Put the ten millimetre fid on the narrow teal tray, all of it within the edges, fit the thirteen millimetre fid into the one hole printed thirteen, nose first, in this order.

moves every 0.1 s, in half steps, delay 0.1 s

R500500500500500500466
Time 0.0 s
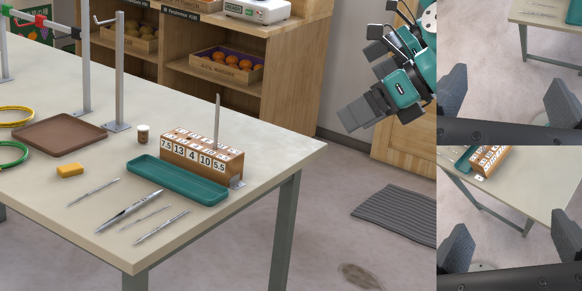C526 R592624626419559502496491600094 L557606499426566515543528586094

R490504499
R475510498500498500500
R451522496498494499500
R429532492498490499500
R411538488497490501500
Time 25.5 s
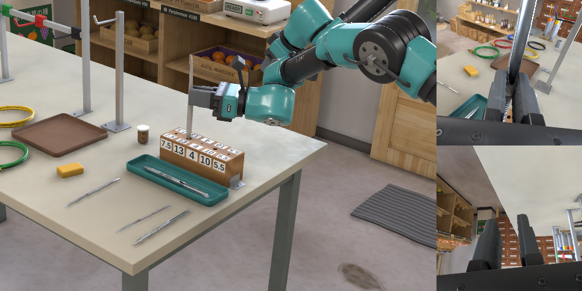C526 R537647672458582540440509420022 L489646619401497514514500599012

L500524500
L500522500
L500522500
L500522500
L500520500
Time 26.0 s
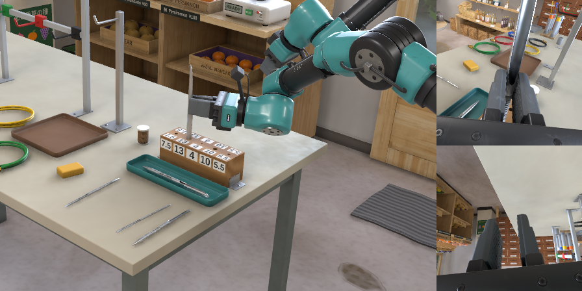C526 R537647672458582540440509420022 L489652619401497513513500599012

L500516500
hold
hold
hold
L498502499
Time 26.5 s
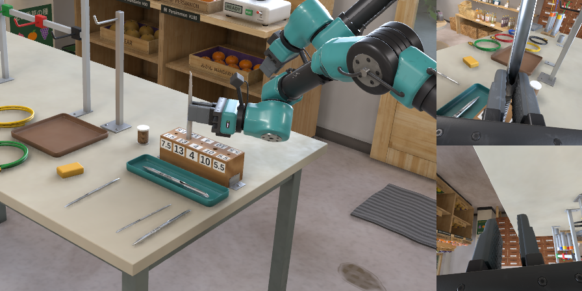C526 R537647672458582540440509420022 L489656619401497514514500599012

L498506499
L500508500
L500508500
L500508500
L500508500
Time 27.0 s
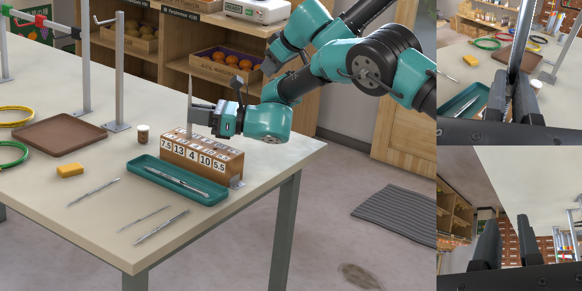C526 R537647672458582540440509420022 L489657619401497514514500599012

L500506500
L500506500
L500508500
L500500500
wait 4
L500500500500500500540
L500500500500500500540
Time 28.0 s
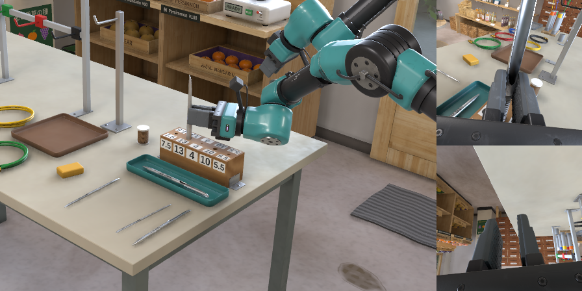C526 R537647672458582540440509420022 L489658619401497513514500599012

L500500500500500500540
L500500500500500500535
hold
hold
hold
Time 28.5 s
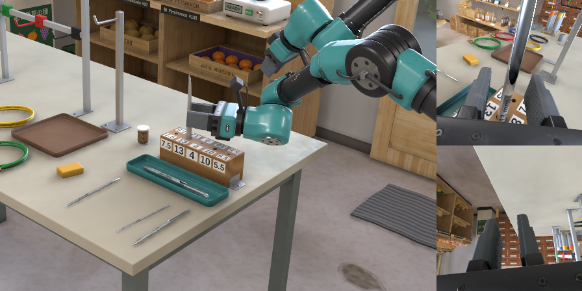C526 R537647672458582540440509420022 L489658619401497514514500599048

hold
hold
L507498498
L520496498
L539490497
L558484492
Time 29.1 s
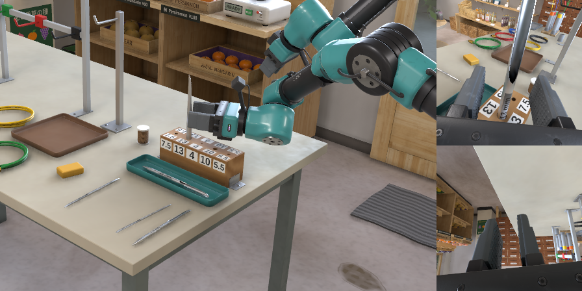C526 R537647672458582540440509420022 L491658618401497514514500599056

L569470490
L573462491
L565456491
L553458493
L535466495
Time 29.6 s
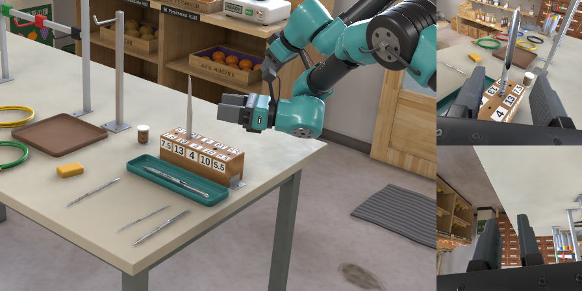C526 R537647672458582540440509420022 L509650616401497514514500599056

L522478497
L510490497
L504494501
hold
hold
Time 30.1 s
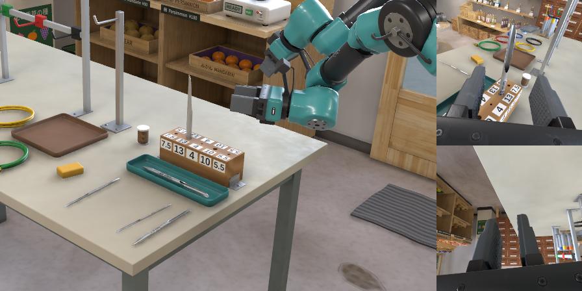C526 R537647672458582540440509420022 L514644615401497514514500599056

hold
hold
hold
hold
hold
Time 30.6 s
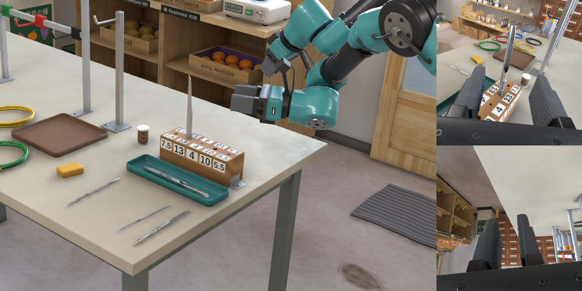C526 R537647672458582540440509420022 L514644615401497514514500599056

hold
hold
hold
hold
hold
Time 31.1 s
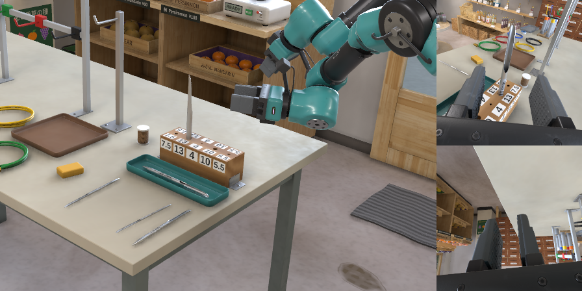C526 R537647672458582540440509420022 L514644615401497514514500599056

done
